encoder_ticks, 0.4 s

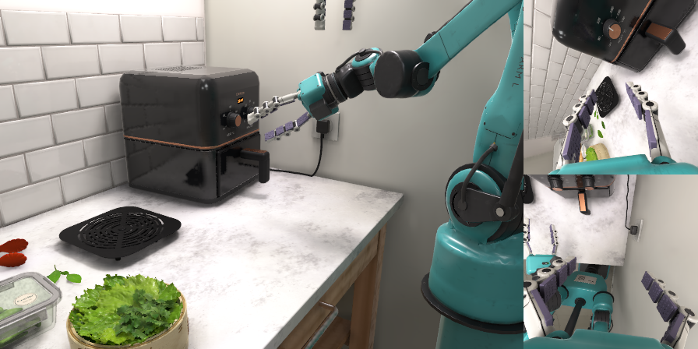R joints -6 15 64 0 90 6, 514 -131 426, 0 0 -100, 0 -100 0, 116. L joints -27 -6 127 -53 58 15, 520 125 224, 78 36 -51, -12 -71 -69, 58. Torso joints 113. Camera -86 844 429, 61 -72 -32, -76 -65 1
1984,2214,2780,2047,3071,2111,116,1743,1978,3492,1443,2705,2218,58,113

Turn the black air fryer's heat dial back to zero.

1985,2214,2780,2048,3072,2111,116,1701,2147,3711,1224,2627,2279,58,113
